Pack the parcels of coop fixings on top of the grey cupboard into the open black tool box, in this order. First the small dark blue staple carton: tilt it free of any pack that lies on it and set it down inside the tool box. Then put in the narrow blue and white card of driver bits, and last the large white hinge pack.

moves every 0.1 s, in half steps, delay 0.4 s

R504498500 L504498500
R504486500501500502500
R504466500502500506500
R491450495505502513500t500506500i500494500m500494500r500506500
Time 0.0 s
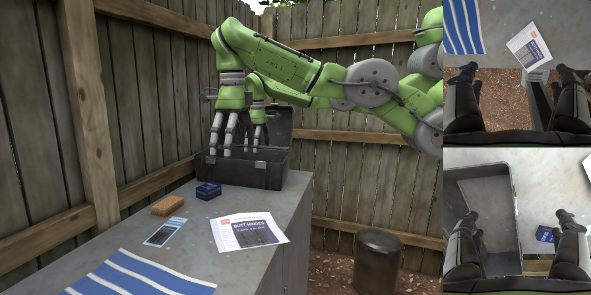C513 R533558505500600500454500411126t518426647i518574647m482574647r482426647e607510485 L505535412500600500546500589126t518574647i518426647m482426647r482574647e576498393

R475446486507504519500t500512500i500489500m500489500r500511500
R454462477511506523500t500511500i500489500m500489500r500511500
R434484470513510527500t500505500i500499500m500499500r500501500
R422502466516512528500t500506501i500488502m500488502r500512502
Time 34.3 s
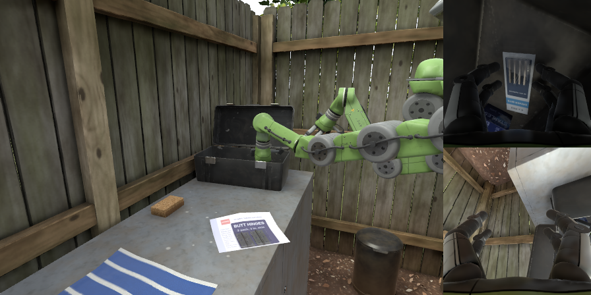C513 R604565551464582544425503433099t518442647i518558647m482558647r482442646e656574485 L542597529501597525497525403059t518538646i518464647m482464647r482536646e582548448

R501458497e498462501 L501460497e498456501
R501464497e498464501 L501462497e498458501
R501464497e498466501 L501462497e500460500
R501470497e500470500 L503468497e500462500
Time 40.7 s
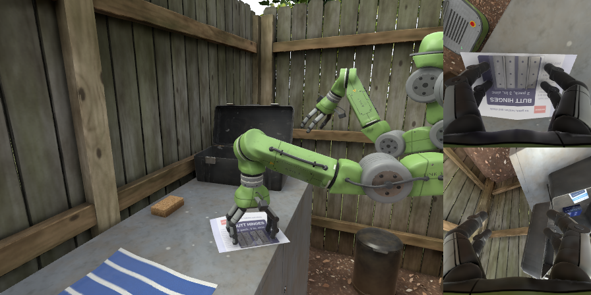C513 R604546551464582545425504433099t518442647i518558647m482558647r482442646e656555485 L518600416500600500402500480091t518553647i518446646m482446647r482553647e589551392

Lt500496500i500512500m500510500r500492500
Lt500495500i500510500m500509500r500492500
Lt500495500i500510500m500509500r500491500
Lt500495500i500512500m500510500r500490500
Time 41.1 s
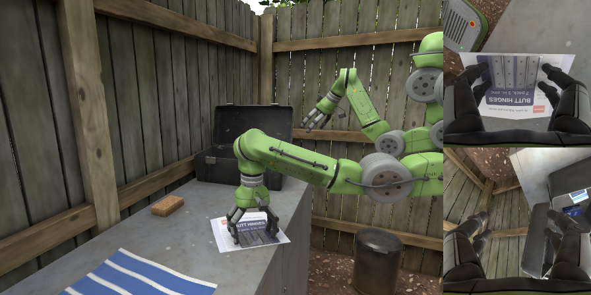C513 R604546551464582545425504433099t518442647i518558647m482558647r482442646e656555485 L517599416500600500402500480089t518549647i518444647m482444646r482548647e590551392

Lt500496499i500513499m500512499r500489499
L501504497t500496499i500514499m500513499r500487499
L501484497t500496499i500516499m500515499r500485498
L500458500t500494500i500517499m500516499r500483499
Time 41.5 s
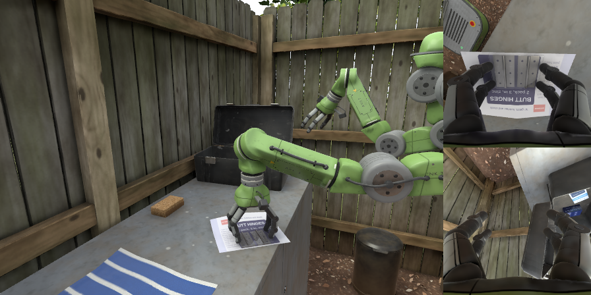C513 R604546551464582545425503433099t518442647i518558647m482558647r482442646e656555485 L518599416500600500402500480076t518544647i518452647m482452647r482544647e589551392

L498428518501504504500t500492500i500518499m500517499r500482498
L500414539504506505500i500519499m500518499r500480498
L500418565505510507500t500490499i500520498m500519498r500478497
L497432585507514508500t500489499i500522498m500521498r500476497
L496442594508518510500t500488499i500523497m500522498r500475497
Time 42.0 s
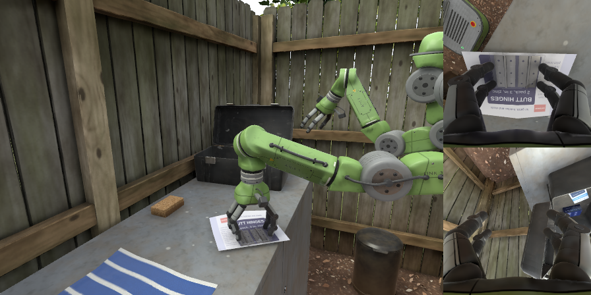C513 R603546551464582545425504433099t518442647i518558647m482558647r482442646e656555485 L517596416500600500402500480074t518543646i518453647m482453647r482546647e589549392

L494444593508518510500t500486498i500525496m500524497r500473496
L496442592510516509500t500485498i500526496m500525497r500472496
L498442593510516509500t500484498i500528496m500527496r500470495
L501448594508516510500i500526496m500525496r500466494
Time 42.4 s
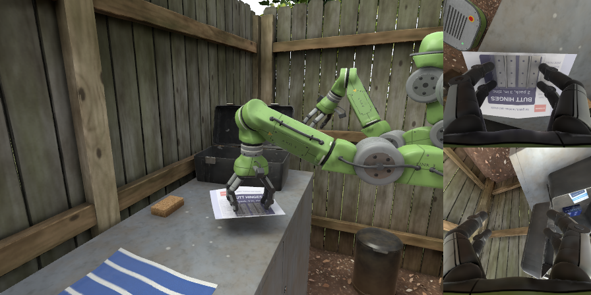C513 R604546551464582545425504433099t518442647i518558647m482558647r482442646e656555485 L517580429495600504401496487074t518544647i518454647m482454647r482546647e587541397

L504452597508518510500t500497499i500525495m500525495r500462493
L508464585507514508500t500498499i500526494m500525495r500460493
L507480545t500497500i500527494m500526495r500458493
L504494511503502501500t500497500i500528494m500527494r500457493
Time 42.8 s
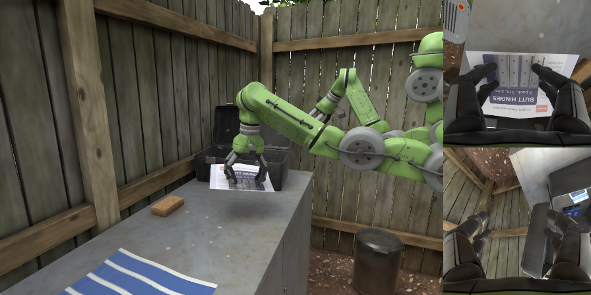C513 R604546551464582545425504433099t518442647i518558647m482558647r482442646e656555485 L515568449490599510400490499055t518530645i518459647m482459647r482551647e583536405

Li500529493m500528493r500455491
Lt500497499i500529492m500529493r500453491
L501498497500500500500t500497499i500530492m500530492r500451490
Lt500497499i500531491m500531491r500450489
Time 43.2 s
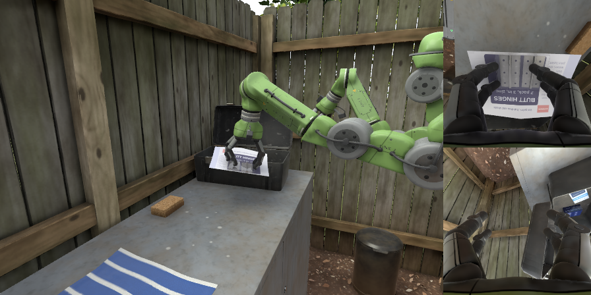C513 R604546551464582545425504433099t518442647i518558647m482558647r482442646e656555485 L516561466487598515401486508049t518526644i518461647m482461647r482553647e580532413

Lt500497499i500532491m500532491r500448489
Lt500497499i500533490m500533490r500446488
Lt500497499i500534489m500534489r500445487
Lm500533490
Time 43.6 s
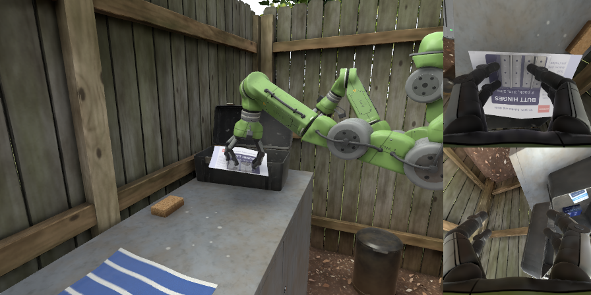C513 R604546551464582545425504433099t518442647i518558647m482558647r482442646e656554485 L516561465487598515401486508044t518523644i518463647m482462647r482555647e580532413

hold
Lt500501500
Lt500501500
L500508496499500498500t500502501i500530491m500530491r500447490
L499528492497500497500t500507503i500519496m500519496r500458495
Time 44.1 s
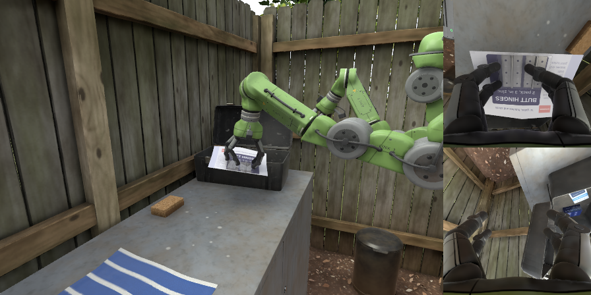C513 R604546551464582545425504433099t518442647i518558647m482558647r482442646e656555485 L516561466487598515401486508038t518518642i518464647m482464647r482556646e580532413

L497554488493500494500t500512504i500506499m500506499r500472499
L496576484490500491500t500513503i500502500m500502500r500478500
L493590483487500490500r500474499
L493594483487500490500m500506499r500473498
L493590483488500492500t500489498i500516497m500516497r500484500
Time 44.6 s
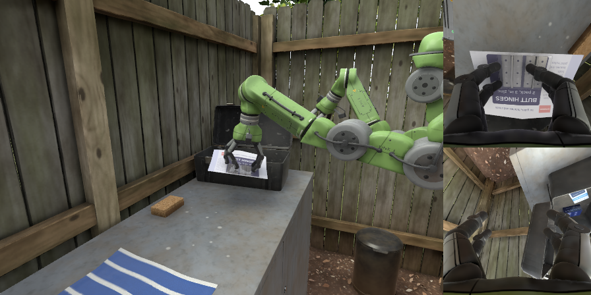C513 R604546551464582545425504433099t518442647i518558647m482558647r482442646e656555485 L516566465489598513401488509043t518523644i518464647m482464647r482556647e580533413

L496582484491500493500t500477494i500534491m500534491r500469497
L498568490494500496500t500469488i500548482m500548482r500453490
L502550493497500499500t500481492i500541485m500541485r500451491
L501528497t500523506i500497500m500498500r500469499
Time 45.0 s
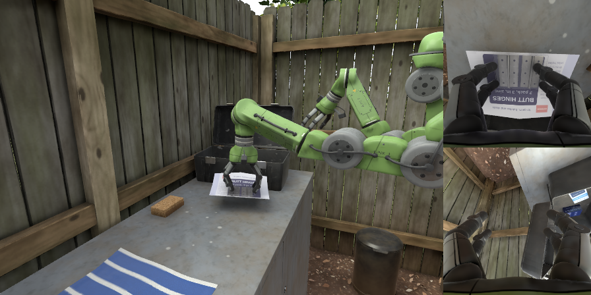C513 R604546551464582545425504433099t518442647i518558647m482558647r482442646e656555485 L515585462497600504401496510059t518534646i518458648m482458647r482550647e578539414

L501510497t500530510m500493502r500460499
Li500492502m500492502r500457497
Li500495501m500495501r500482497
L502502499m500499500r500498500
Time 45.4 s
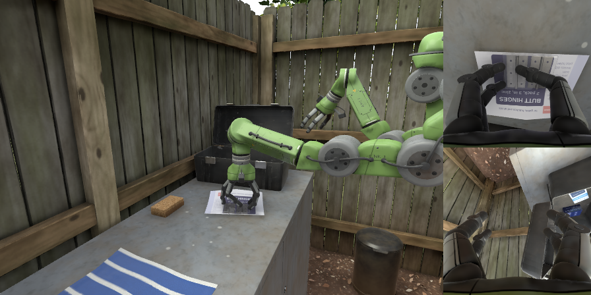C513 R604546551464582545425504433099t518442647i518558647m482558647r482442646e656555485 L514599460500600500400500510016t518505637i518473645m482472645r482564646e576544415

L502496499t500507501i500497500m500497500r500514503
L501486497t500515501i500491500m500491500r500522503
L495482498t500518500i500487500m500487500r500522502
L487484499500504500500t500510500r500515500
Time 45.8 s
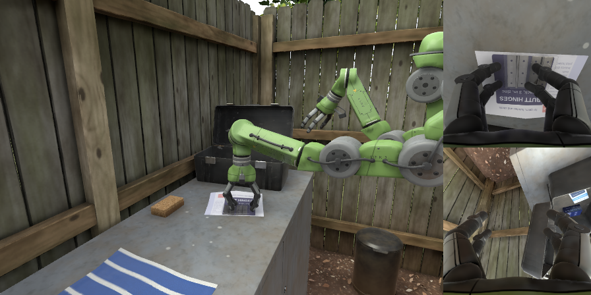C513 R604546551464582545425503433099t518442647i518558647m482558647r482442646e656555485 L514599460499600500400499510050t518532646i518465647m482465647r482521644e577545415

L478492500t500503500
L476498499t500499500
L480498499t500504500i500494500m500494500r500506500
Lt500510500i500489500m500489500r500511500
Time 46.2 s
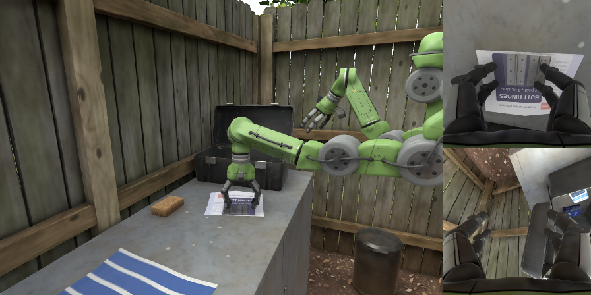C513 R604546551464582545425504433099t518442647i518558647m482558647r482442646e656555485 L513597460500600500400500510076t518548647i518456647m482456647r482543647e576544415

L499498498t500511500i500489500m500489500r500511500
hold
hold
hold
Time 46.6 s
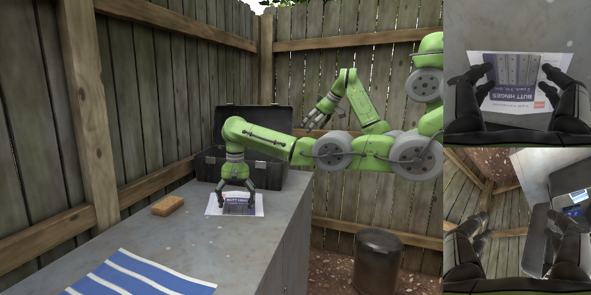C513 R604546551464582545425504433099t518442647i518558647m482558647r482442646e656555485 L508596460500600500401500511085t518551647i518450647m482450647r482550647e572541416

hold
hold
hold
hold
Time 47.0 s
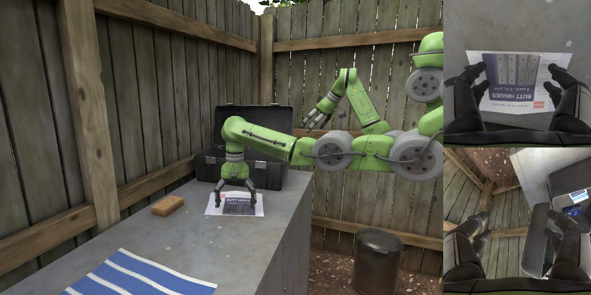C513 R604546551464582545425504433099t518442647i518558647m482558647r482442646e656555485 L509596460500600500401500511103t518560647i518441647m482441647r482559647e572541416

L503510497
L504522499
L504522499
L502514499
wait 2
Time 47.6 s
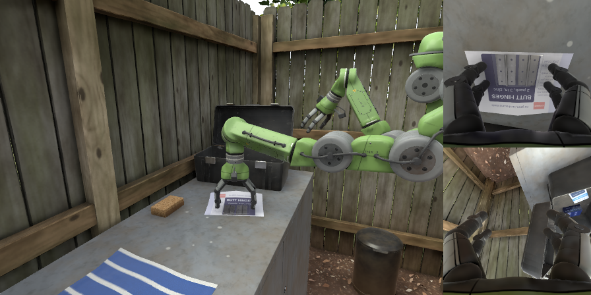C513 R604546551464582545425504433099t518442647i518558647m482558647r482442646e656555485 L509598460500600500401500511104t518560647i518441647m482441647r482560647e572541416

hold
L501500497500500500500t500494500i500505500m500504500r500495500
Lt500488500i500510500m500510500r500489500
L501500497t500488500i500511500m500511500r500488500
Lt500501500i500512500m500511500r500495500
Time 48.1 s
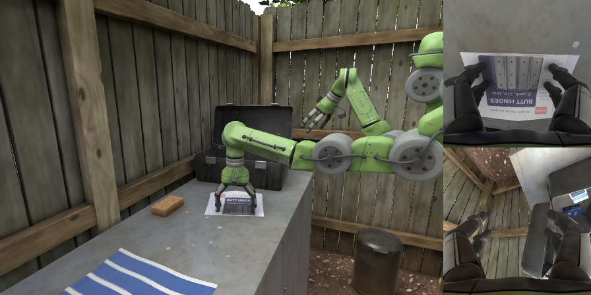C513 R604546551464582545425504433099t518442647i518558647m482558647r482442646e656555485 L509600460500600500401500511104t518560647i518441647m482440647r482560647e572543416

Lt500499501i500509501m500508501r500492501
Lt500485500i500526499m500525499r500473499
Lt500470497i500541494m500541494r500455493
Lt500467496i500546491m500545492r500450490
Lt500474497m500543492r500457491
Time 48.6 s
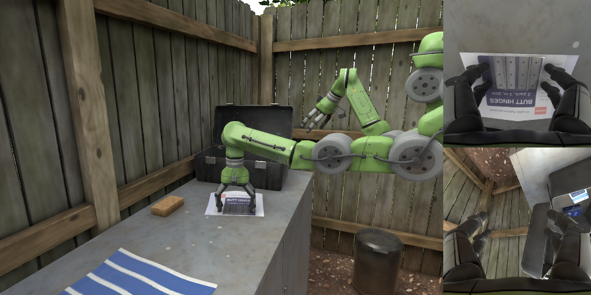C513 R604546551464582545425504433099t518442647i518558647m482558647r482442646e656555485 L509600460500600500401500511092t518554647i518446646m482446647r482554646e572543416

Lt500476496i500540491m500539491r500459490
Li500541489m500540490r500457489
Lt500475495i500542489m500541489r500456488
Lt500474495i500544489m500543489r500455488
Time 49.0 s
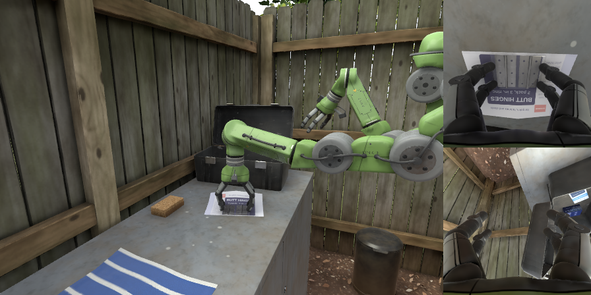C513 R604546551464582545425503433099t518442647i518558647m482558647r482442646e656555485 L509599461499600500401499511074t518545647i518455647m482455647r482546647e572542416

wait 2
L503502497t500476496i500541490m500540491r500458490
L503494497t500478496i500538491m500538492r500460491
L503486497t500479497i500537492m500536492r500461492
L501480497t500480497i500536492m500535492r500462492
L502482499m500535493r500463492
L504490499
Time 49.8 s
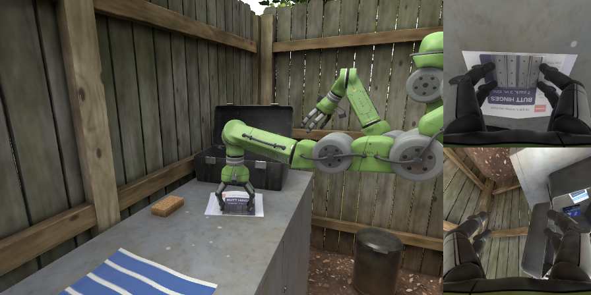C513 R604546551464582545425504433099t518442647i518558647m482558647r482442646e656555485 L509599460500600500401500511074t518544647i518455647m482455647r482546647e572542416

L504494499
L501496497
hold
hold
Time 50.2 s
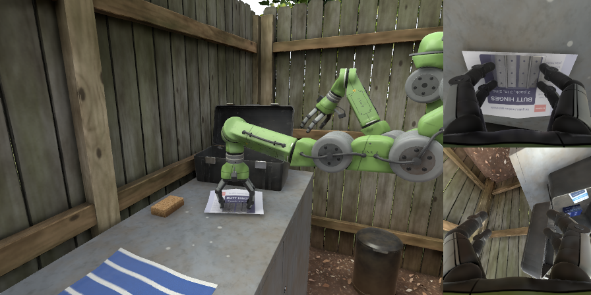C513 R604546551464582545425504433099t518442647i518558647m482558647r482442646e656554485 L509597460500600500401500511074t518544647i518455647m482455647r482546647e572541416

hold
hold
Lt500479497i500537492m500536492r500461492
hold
hold
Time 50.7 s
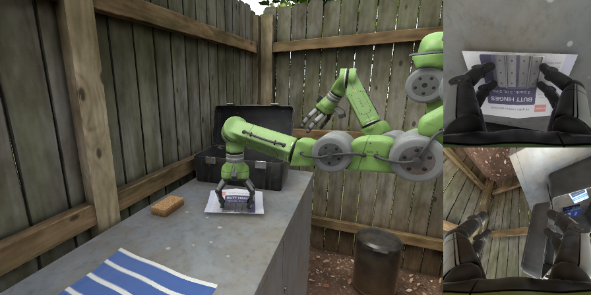C513 R604546551464582545425504433099t518442647i518558647m482558647r482442646e656554485 L509596460500600500401500511074t518545647i518455647m482455647r482547647e572541416

Lt500478497i500538492m500537492r500460491
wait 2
L502474499t500477496i500539491m500539491r500458490
L502448499i500540491
L503418501
L506404509500502500500
L510404530503504501500
L517412554505508502500
L525428574505510502500
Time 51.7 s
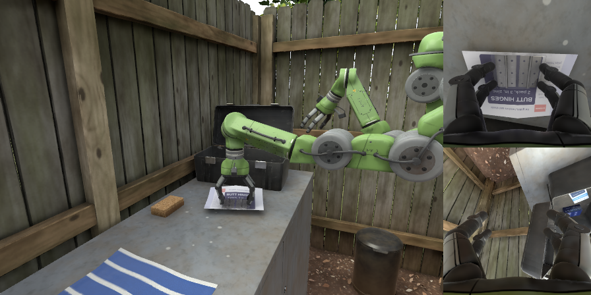C513 R604546551464582545425504433099t518442647i518558647m482558647r482442646e656554485 L509592460500600500401500511074t518545647i518455647m482455647r482547647e572539416

L529440585508512503500
L532452591508512503500e503462546
L534454590509512505500e506464547
L539462592509512505500e512472547
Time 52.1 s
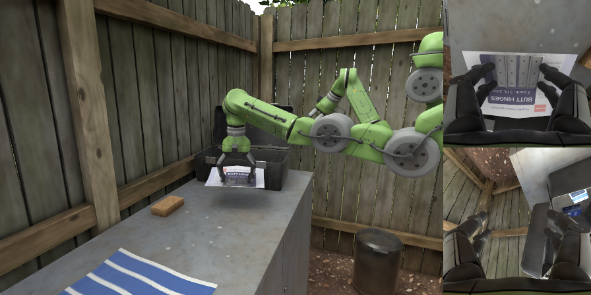C513 R604546551464582545425504433099t518442647i518558647m482558647r482442646e656555485 L510573467499600502401498514074t518544647i518455647m482455647r482547647e571528420

L545472592510514504500e514480546
L549480592510514504500
L551486592509512505500
L552494589509512505500
